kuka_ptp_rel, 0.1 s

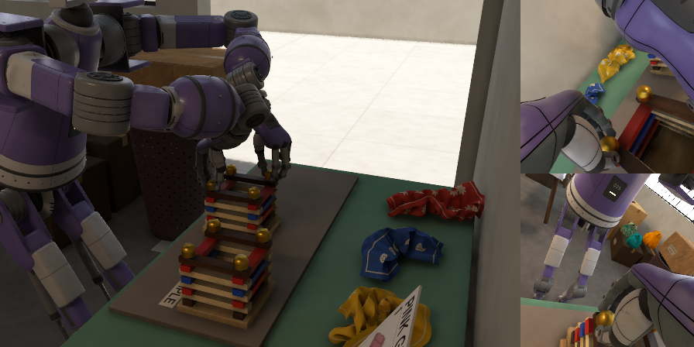R joints 111 24 -98 85 124 -84 -98, 417 -25 139, 0 0 -100, -90 44 0, 18, tips 15 31 124, 24 63 125, 6 65 125, -10 40 64. L joints 116 44 -106 113 54 -52 57, 514 78 139, -1 1 -100, -89 45 1, 18, tips 15 -32 124, 24 -64 125, 6 -65 125, -10 -40 64. Torso joints 444. Base. Camera 922 -1007 634, -34 85 -39, 93 37 1

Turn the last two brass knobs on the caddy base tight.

R: PTP_REL {A1 -0.08, A2 2.73, A3 0.07, A4 3.35, A5 -1.22, A6 4.92, A7 6.16}
R: GRIP(2.5)
R: SET_ring({ring_x 0.0, ring_y 0.1, ring_z -1.6})
L: PTP_REL {A1 0.86, A2 0.29, A3 -1.08, A4 -2.24, A5 8.35, A6 4.26, A7 -12.93}
L: GRIP(2.4)
L: SET_ring({ring_x 0.0, ring_y -0.1, ring_z -1.6})
